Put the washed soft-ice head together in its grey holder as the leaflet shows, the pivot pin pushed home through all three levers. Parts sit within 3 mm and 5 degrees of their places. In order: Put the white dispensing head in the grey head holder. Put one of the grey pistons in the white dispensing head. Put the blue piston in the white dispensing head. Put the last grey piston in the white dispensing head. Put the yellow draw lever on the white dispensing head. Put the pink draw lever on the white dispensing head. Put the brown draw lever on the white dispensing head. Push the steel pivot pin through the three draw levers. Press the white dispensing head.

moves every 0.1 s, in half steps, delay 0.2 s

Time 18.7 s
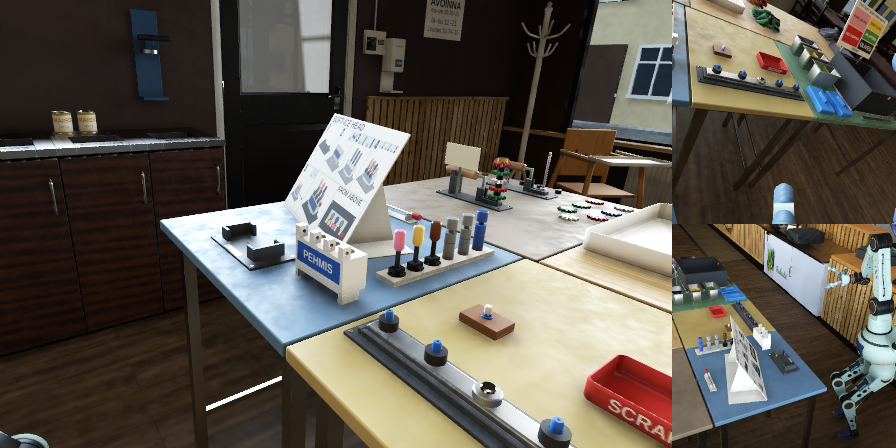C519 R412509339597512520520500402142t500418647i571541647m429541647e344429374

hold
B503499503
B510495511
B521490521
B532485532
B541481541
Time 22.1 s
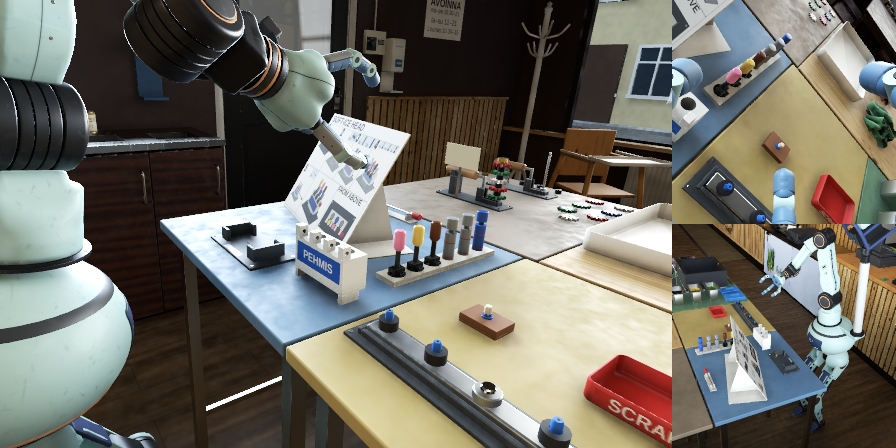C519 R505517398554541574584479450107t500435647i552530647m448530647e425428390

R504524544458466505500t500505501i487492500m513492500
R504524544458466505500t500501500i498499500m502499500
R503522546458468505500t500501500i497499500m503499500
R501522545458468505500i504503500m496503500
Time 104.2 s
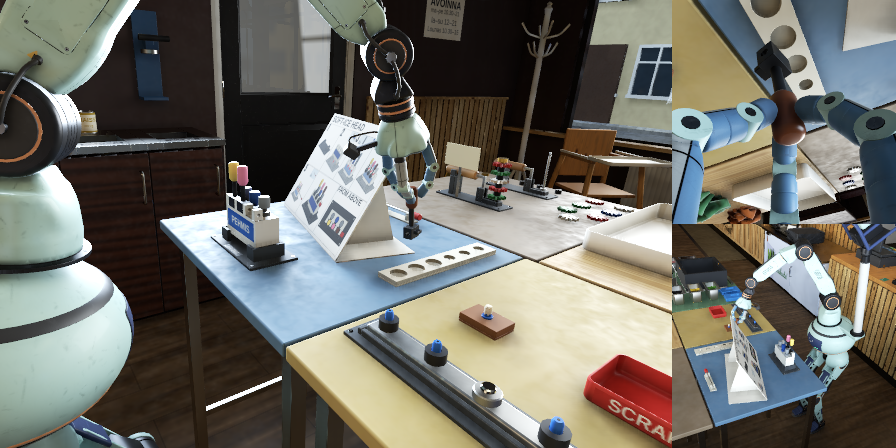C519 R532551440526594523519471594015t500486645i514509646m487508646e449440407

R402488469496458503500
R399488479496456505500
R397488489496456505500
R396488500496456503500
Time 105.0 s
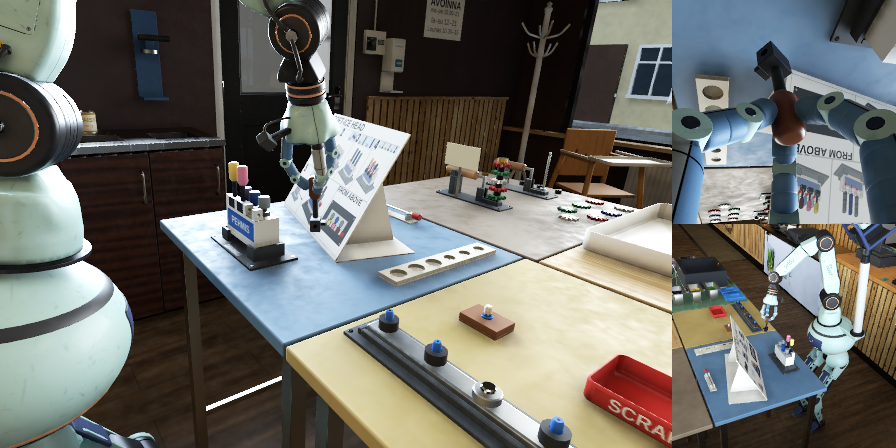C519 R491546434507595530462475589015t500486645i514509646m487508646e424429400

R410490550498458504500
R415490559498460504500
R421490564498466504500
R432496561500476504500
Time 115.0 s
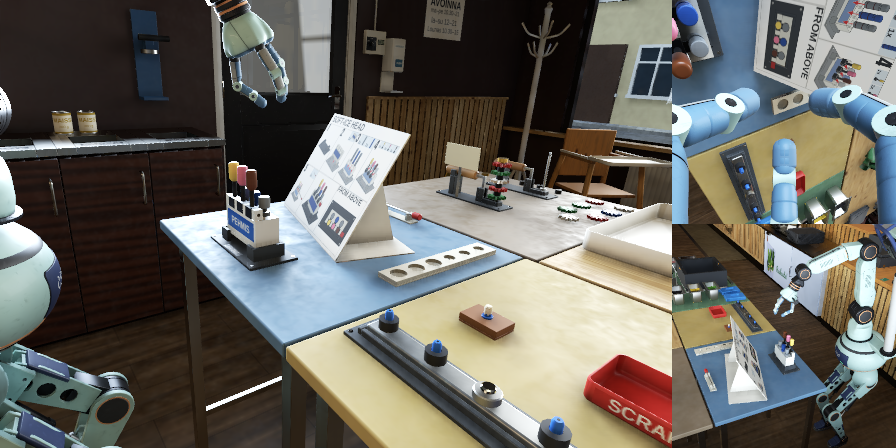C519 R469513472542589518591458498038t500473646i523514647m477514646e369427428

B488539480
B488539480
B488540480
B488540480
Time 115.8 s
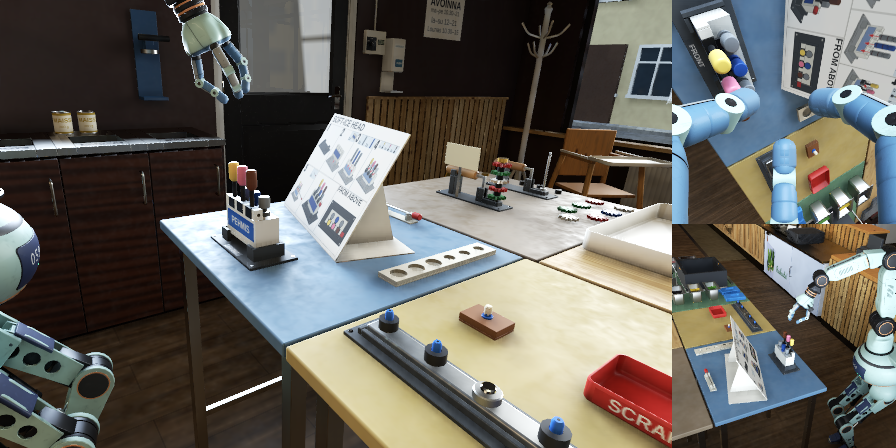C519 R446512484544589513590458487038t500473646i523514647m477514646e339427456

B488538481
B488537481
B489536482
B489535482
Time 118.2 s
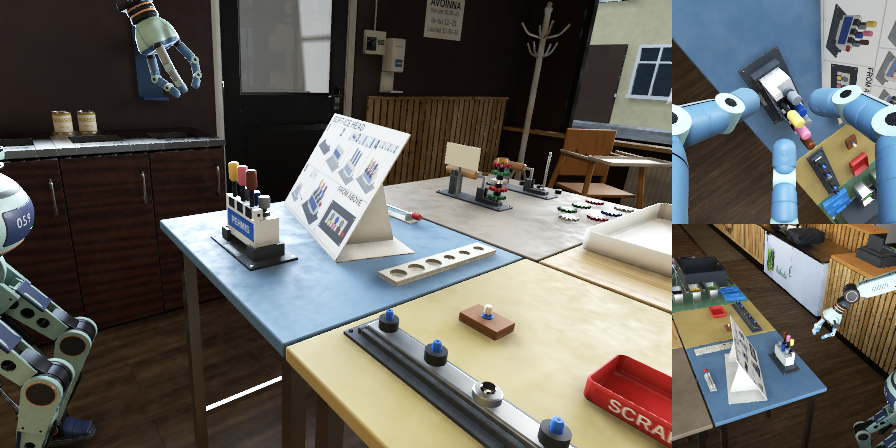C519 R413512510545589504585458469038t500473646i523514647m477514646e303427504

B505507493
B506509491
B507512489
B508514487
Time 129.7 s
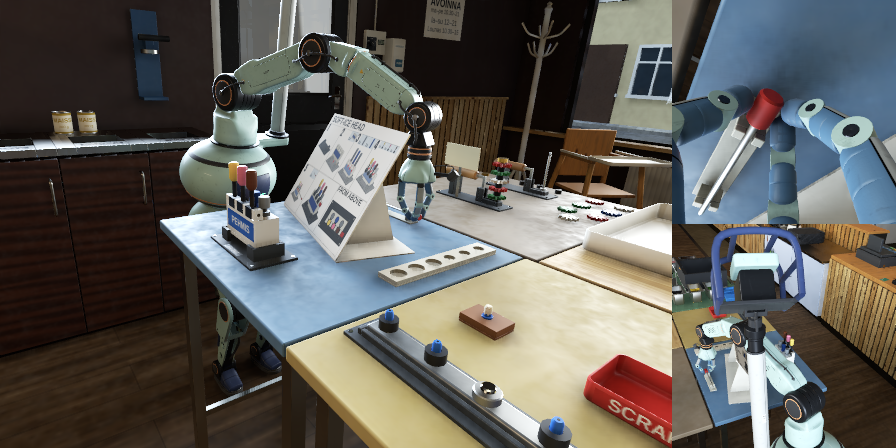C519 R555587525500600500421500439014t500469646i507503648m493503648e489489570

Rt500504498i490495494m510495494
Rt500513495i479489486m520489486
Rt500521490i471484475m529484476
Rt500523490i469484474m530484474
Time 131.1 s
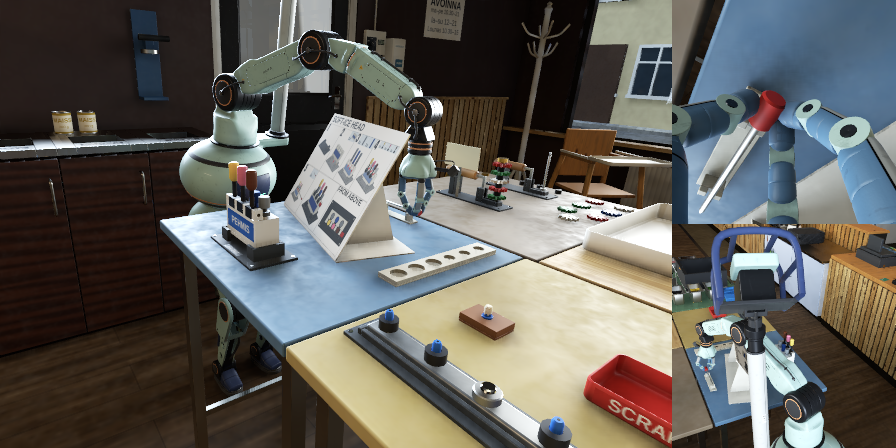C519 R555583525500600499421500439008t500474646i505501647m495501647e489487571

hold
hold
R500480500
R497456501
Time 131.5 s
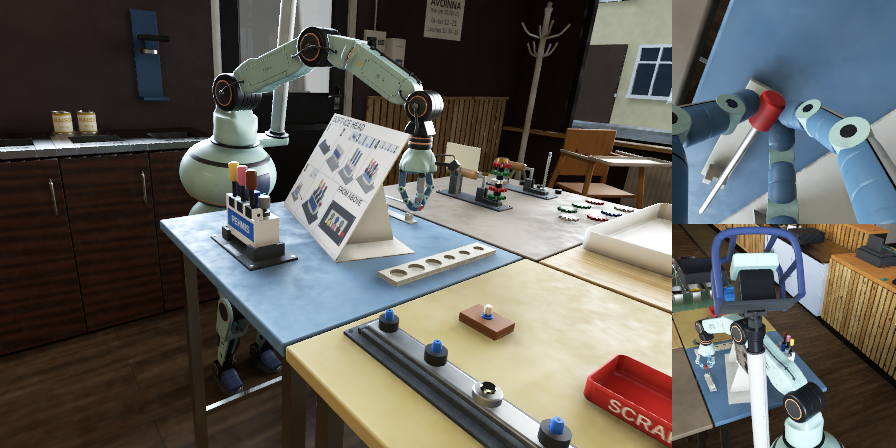C519 R555581525500600500421500439008t500474646i505501647m495501647e488485571

R496434500
R494422499
R489410495
R483400494
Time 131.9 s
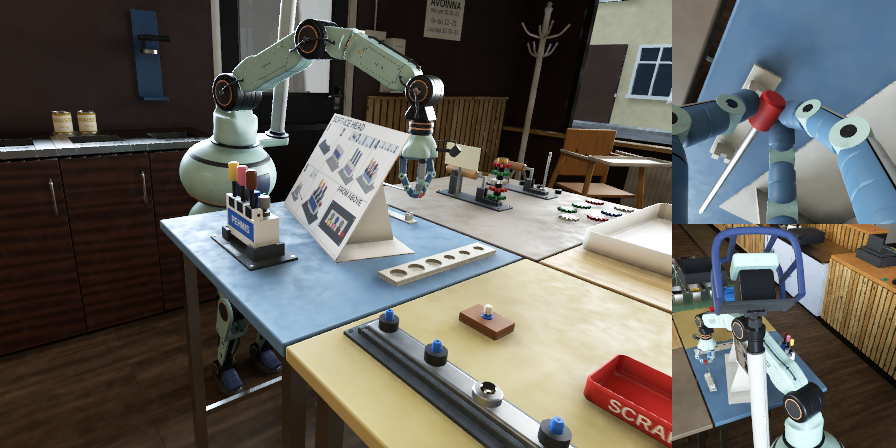C519 R554568525500600499421500439008t500474646i505501647m495501647e486478573

R477396492
R471400491500502500500
R464404487496508498500
R455406483495514496500
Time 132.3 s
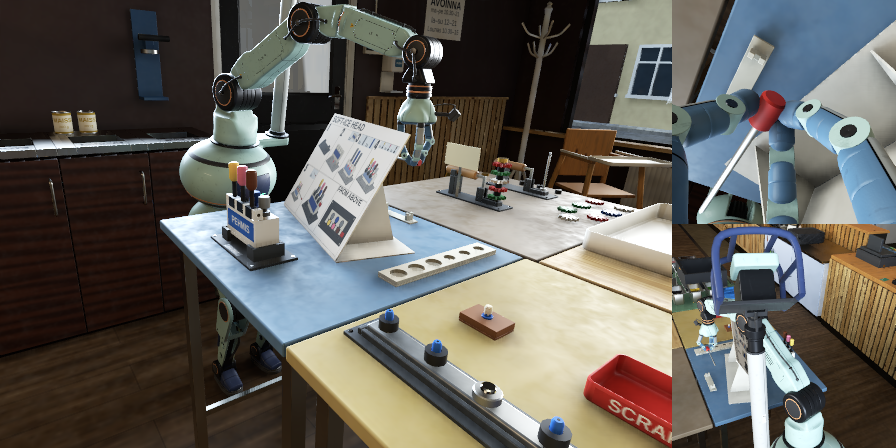C519 R549546523501600499420500440008t500474646i505501647m495501647e480468575

R445412481493518492500
R439418480489522490500
R431426478489526490500
R424432473489526490500
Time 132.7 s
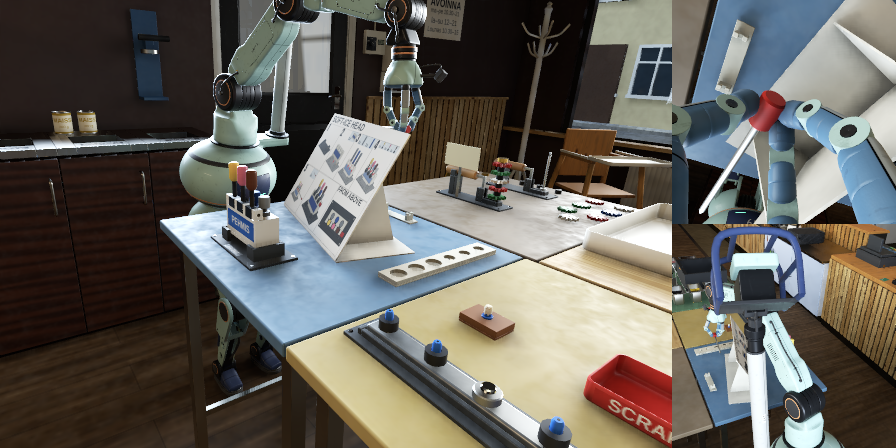C519 R537526519506600492413502451008t500474646i505501647m495501647e468453579

R419442471489524490500
R413450470489524490500
R409458468487526490500
R407464467487526490500
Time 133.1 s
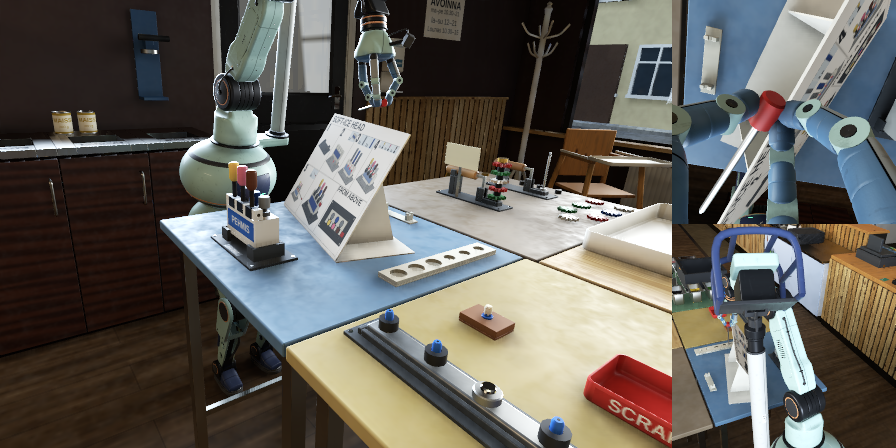C519 R522514513511598484406505466008t500474646i505501647m495501647e457443584

R403472466489526490500
R403478466489526490500
R403484466487526490500
R403490466487526490500
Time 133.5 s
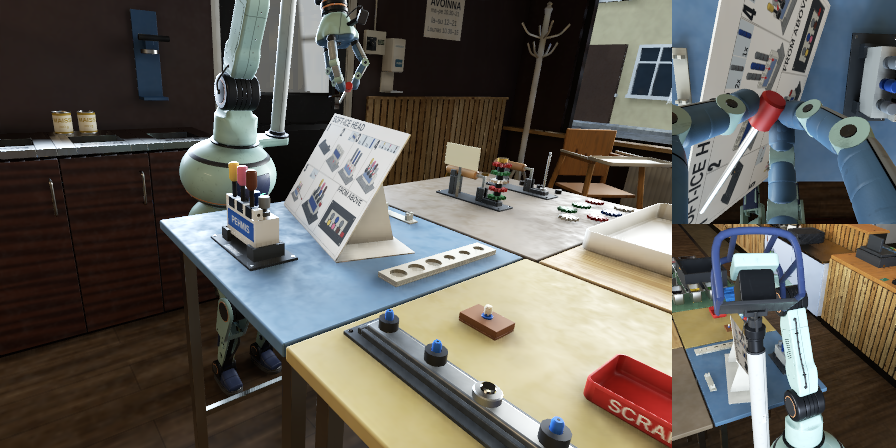C519 R501507505515595472402511485008t500474646i505501647m495501647e443435592

R405500466488524492500
R407514467490520493500
R422536472494514495500
R440552478496508498500
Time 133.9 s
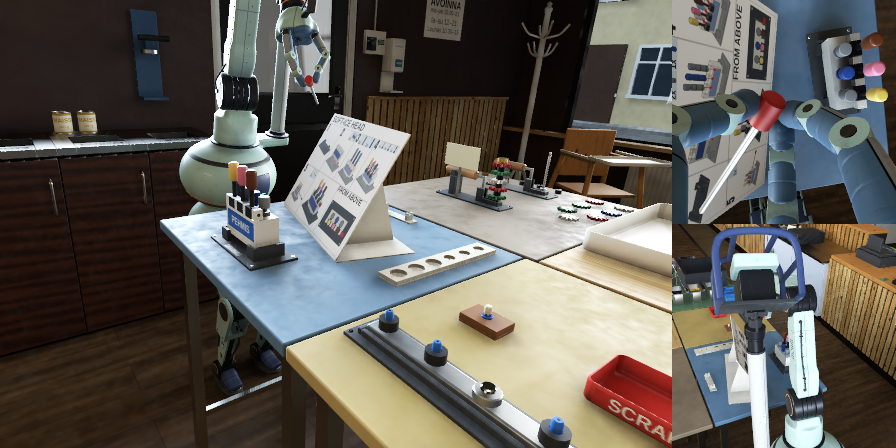C519 R478506497517590460402520503008t500474646i505501647m495501647e434430600

R462560487497504501500
R482556491
R493544497
R496532500
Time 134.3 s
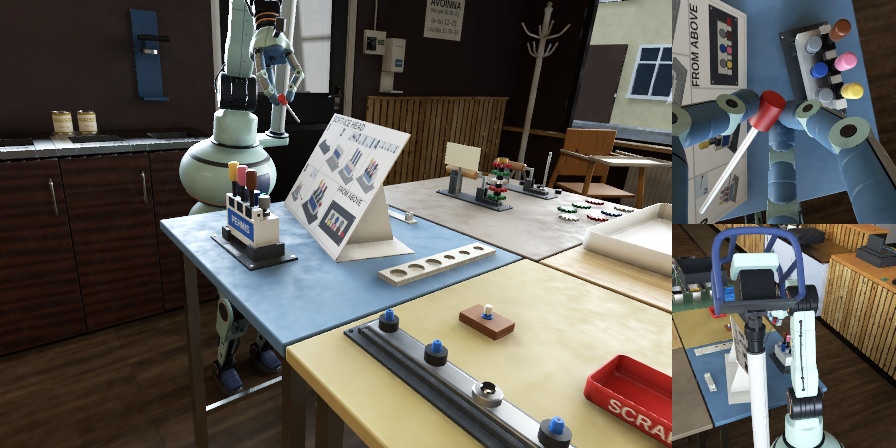C519 R468518493516589458402521507008t500474646i505501647m495501647e433431597

R499516502
hold
R500500500
hold
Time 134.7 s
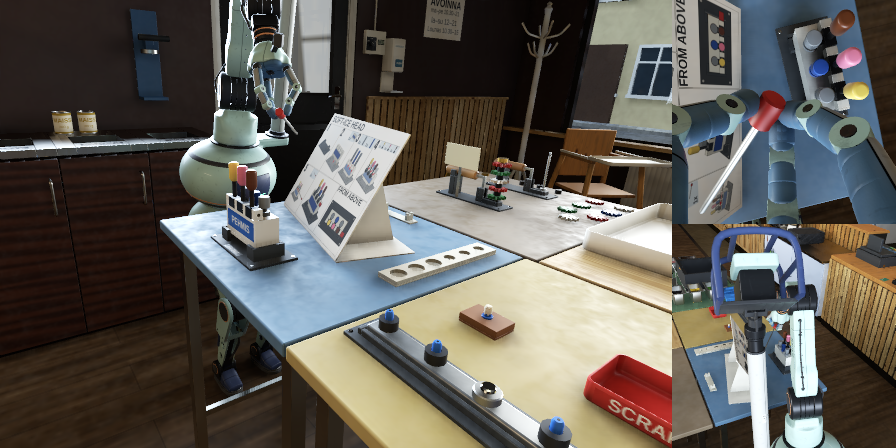C519 R468523493516589457402520507008t500474646i505501647m495501647e434431596

hold
B500498500
B499496500
B498493501
B497490501
B496486502
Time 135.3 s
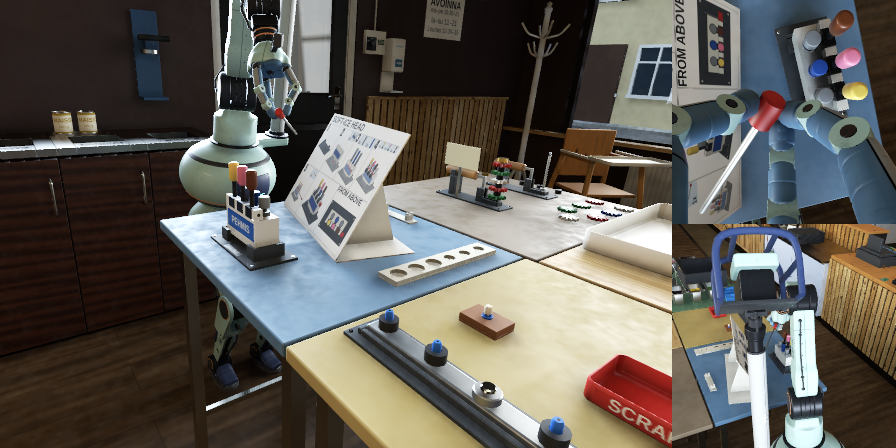C519 R467523493516589457402520507008t500474646i505501647m495501647e432431595

B495484502
B495481502
B494479502
B493476503
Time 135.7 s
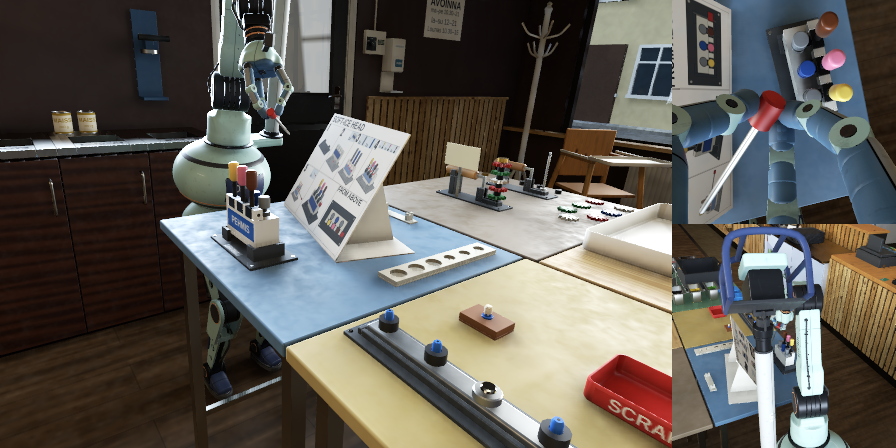C519 R462523490516589458402520506008t500474646i505501647m495501647e426431592

B492474503
B492472503
B492470503
B491469503
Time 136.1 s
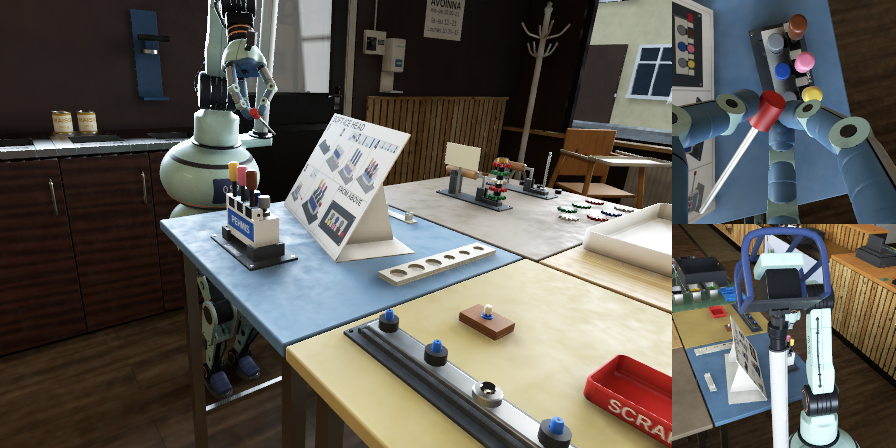C519 R453522485516589458402520505008t500474646i505501647m495501647e416431586

B490467504
B490465504
B490464504
B490463504
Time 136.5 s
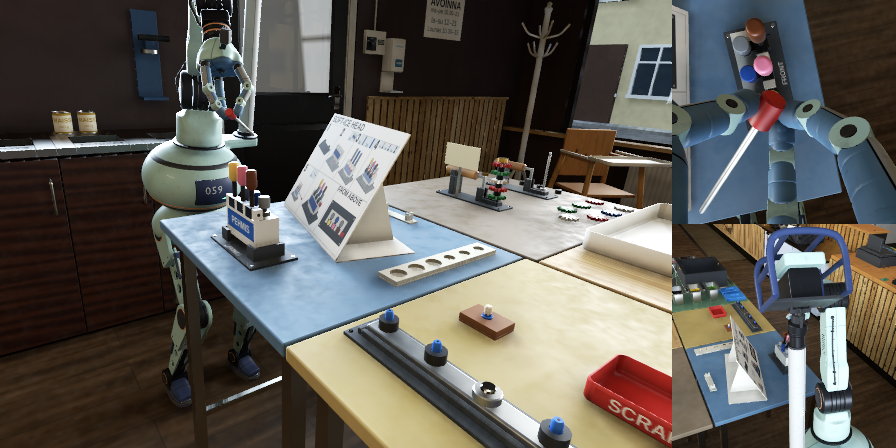C519 R441522479517589458402520504008t500474646i505501647m495501647e402431579

B490462504
B489461504
B489461505
B489461505
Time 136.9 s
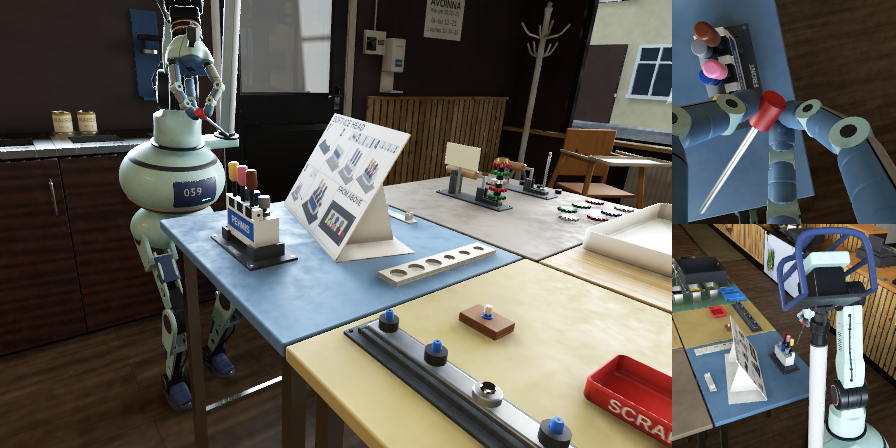C519 R429522472517589458402520503008t500474646i505501647m495501647e391431573

B489461504
B489462504
B489462504
B489463504
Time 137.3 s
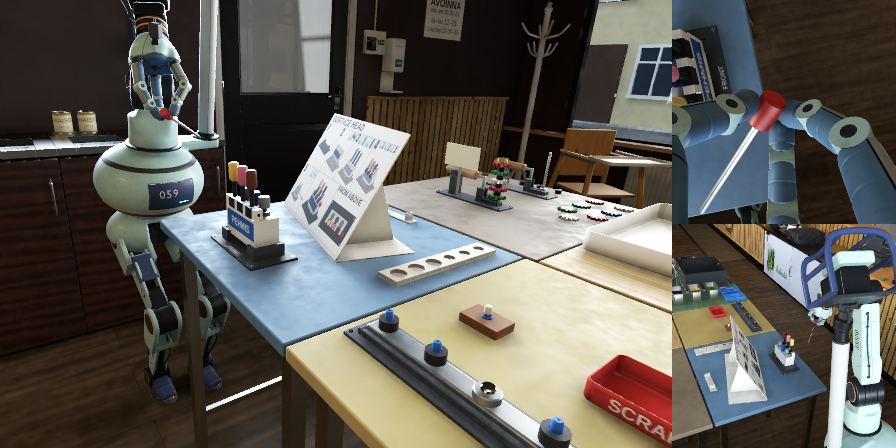C519 R414523463518589458402520502008t500474646i505501647m495501647e372431562

B490464504
B490465504
B490466504
B491468504
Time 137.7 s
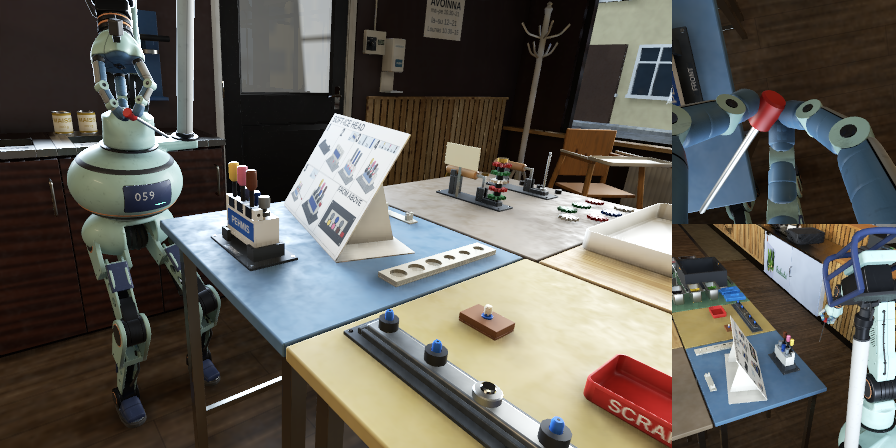C519 R400522455519589459402520500008t500474646i505501647m495501647e358431554

B492471503
B492473503
B493474503
B494476503
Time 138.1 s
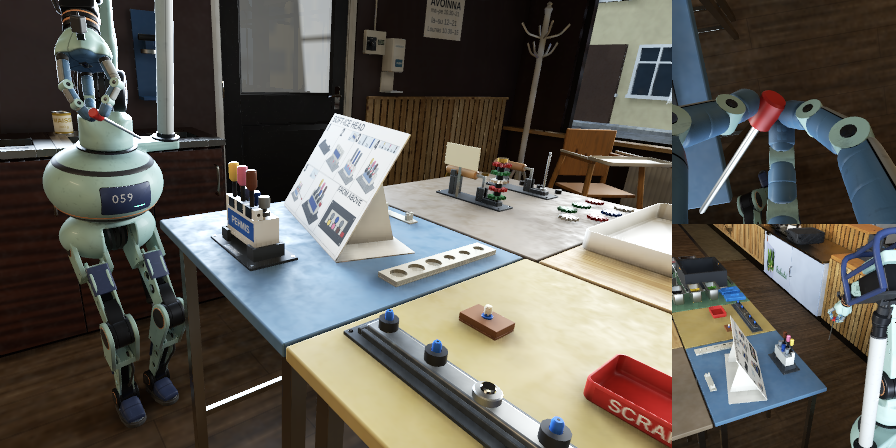C519 R389523448519589459402520499008t500474646i505501647m495501647e346431547

B494479502
B494482502
B495485502
B497488501
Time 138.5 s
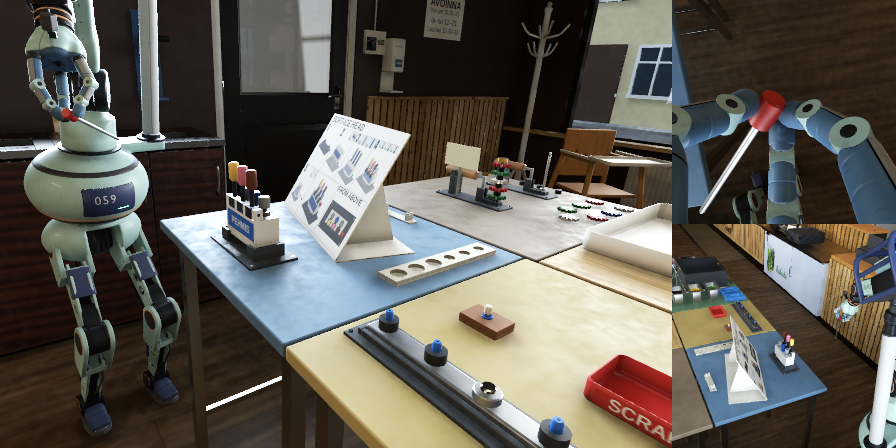C519 R382523443519589459402521499008t500474646i505501647m495501647e340431543

B498490501
B498493501
B498496500
B500498501
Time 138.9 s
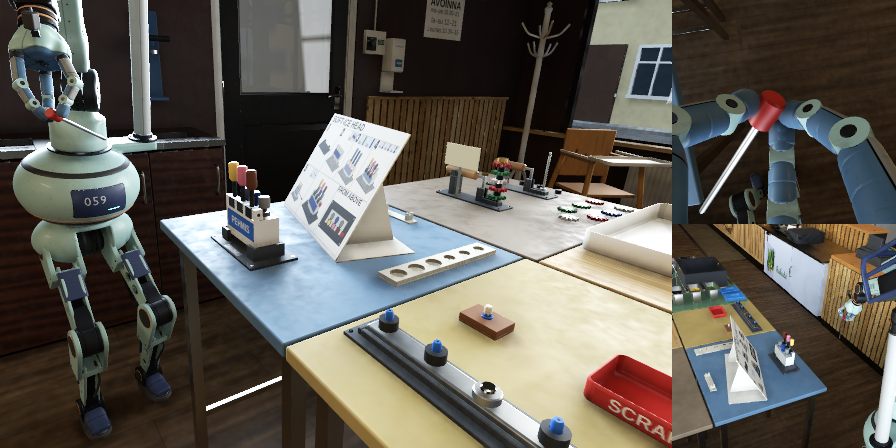C519 R378523440519589459402520498008t500474646i505501647m495501647e334431540

B501497504
B503494509
B505489515
B507485521
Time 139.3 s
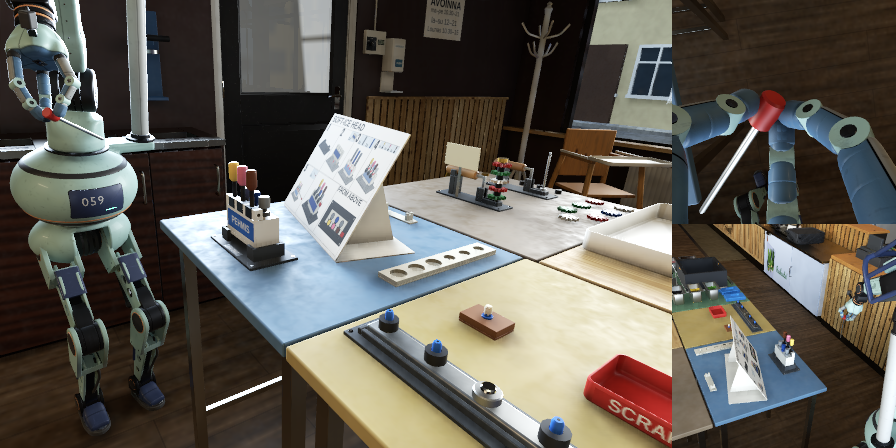C519 R378522440520589459402520497008t500474646i505501647m495501647e334431538

B508482526
B509479531
B511476535
B513472539
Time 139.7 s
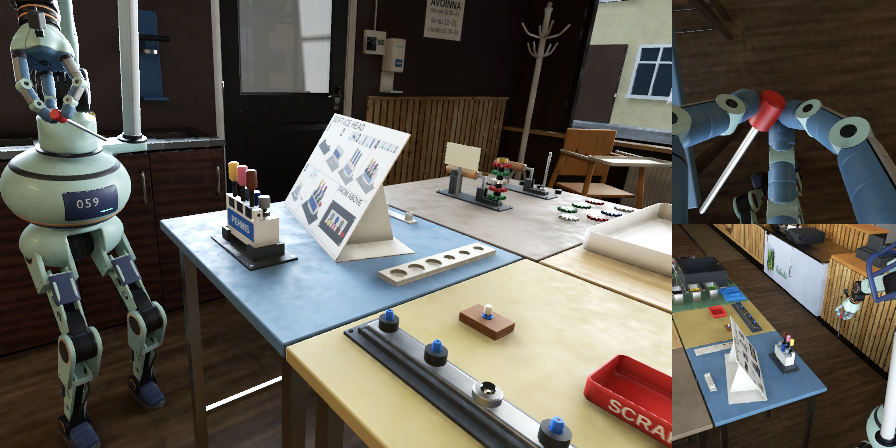C519 R383522437522589460402520492008t500474646i505501647m495501647e333431533

B514470543
B515468546
B516466550
B517465552
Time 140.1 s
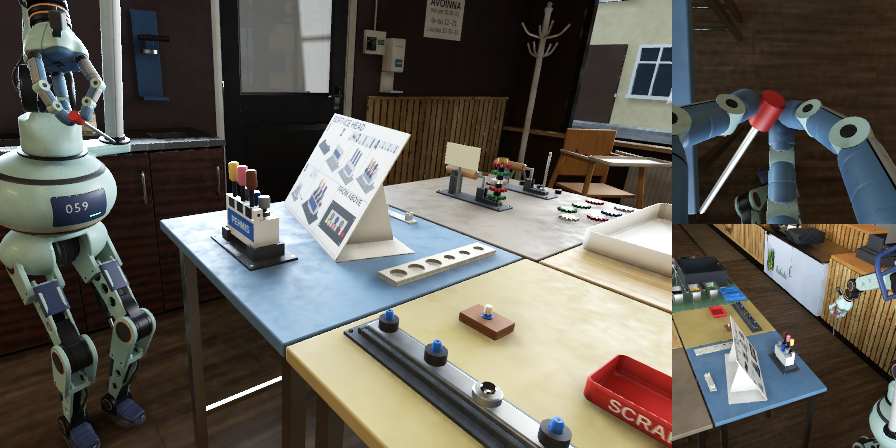C519 R393523433527589463404520480008t500474646i505501647m495501647e333431523

B518465552
B518464553
B518463554
B517463554
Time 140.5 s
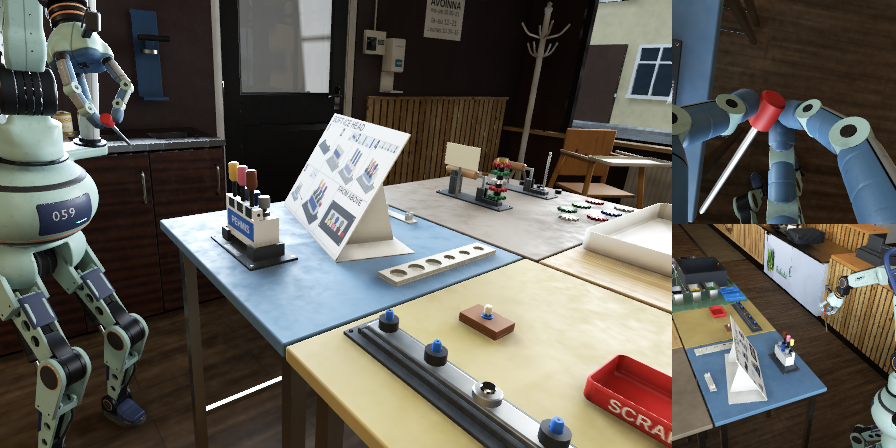C519 R410522429533589468409520464008t500474646i505501647m495501647e335431504

B517463553
B517464552
B517466550
B516468547
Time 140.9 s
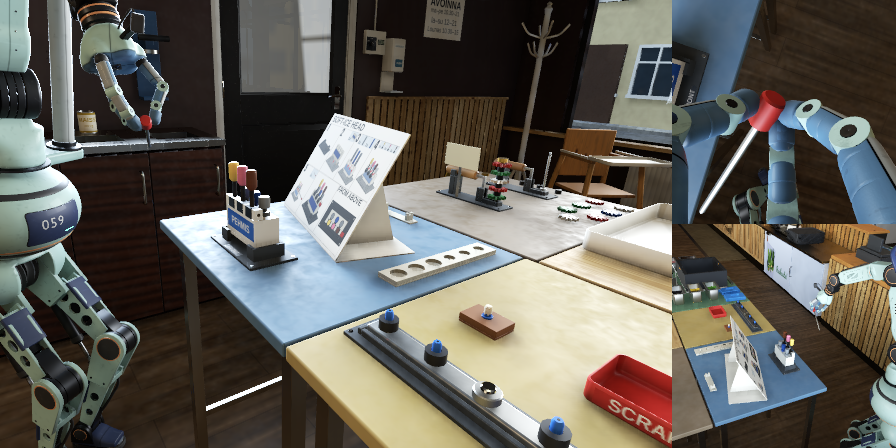C519 R424522428537589474415520451008t500474646i505501647m495501647e338431493

B514470544
B513472541
B512474537
B510477532
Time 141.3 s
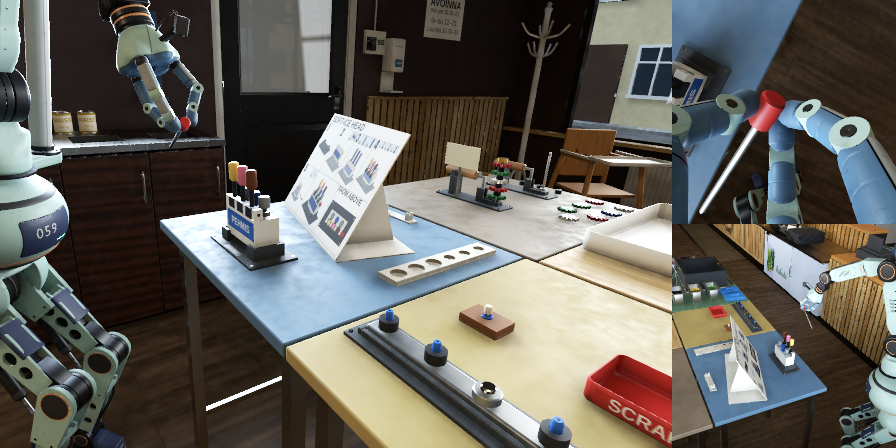C519 R440523429541589480424520438008t500474646i505501647m495501647e345431479

B509481528
B507484524
B506488518
B504491512
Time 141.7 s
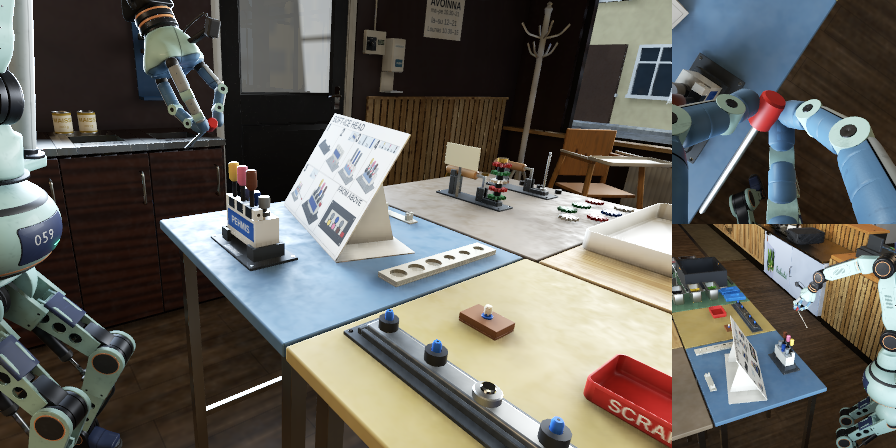C519 R449523430542589484431520431008t500474646i505501647m495501647e350431472

B502495507
hold
hold
hold
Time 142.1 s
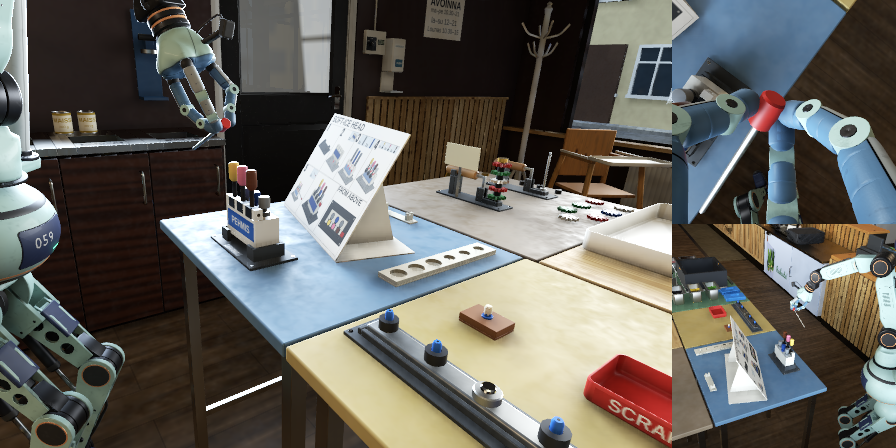C519 R452523431543589485433520428008t500474646i505501647m495501647e351431470

hold
hold
R517498496502500500500
R539498490504500501500
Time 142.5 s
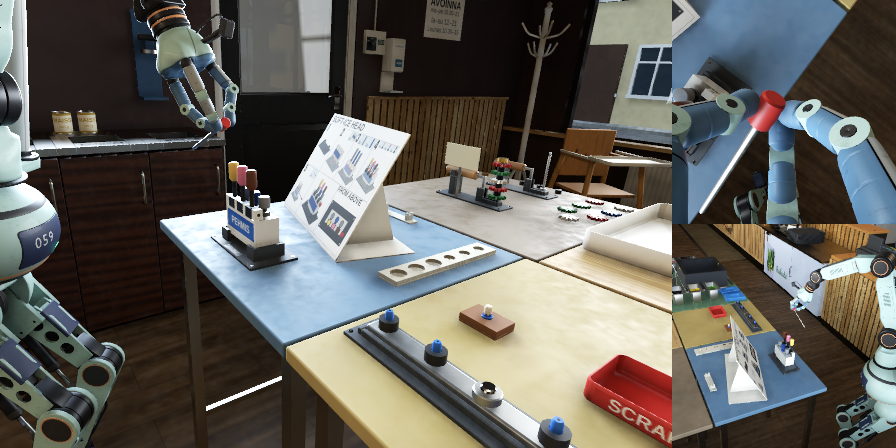C519 R452523432543589485433520428008t500474646i505501647m495501647e351431470

R558504484514500505500
R571510478522502507500
R577520477527502508500
R575532477531500507500
